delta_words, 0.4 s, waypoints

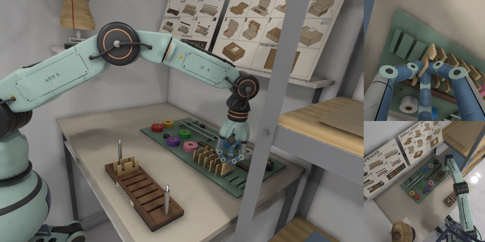R 187 380 623, 1 100 0, -65 1 76, 0, tips 0 -10 146, 6 5 144, -5 5 145. Base. Camera 450, 3 37 93, 100 -8 0

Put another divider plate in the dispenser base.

R left 85 up 44 near 14 tipaway 0 open 16t500521487i479485482m523484480 B500500500
